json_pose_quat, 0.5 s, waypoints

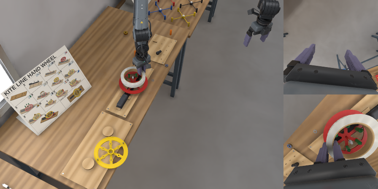R 275 -590 895, 0 -1 -100, 26 -96 1, 19. L 462 -18 1117, 0 0 -100, 0 100 0, 94. Base. Camera 1260 -938 2097, -55 20 -81, 34 94 0
{"right": {"position": [0.275, -0.590, 0.895], "rotation": [0.005, 0.991, 0.133, 0.000], "gripper": 0.019}, "left": {"position": [0.462, -0.018, 1.117], "rotation": [0.000, 0.000, -1.000, 0.000], "gripper": 0.094}, "base": [0.000, 0.000, 0.000]}

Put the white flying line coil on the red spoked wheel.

{"right": {"position": [0.275, -0.591, 0.884], "rotation": [0.000, 0.991, 0.133, -0.002], "gripper": 0.000}}
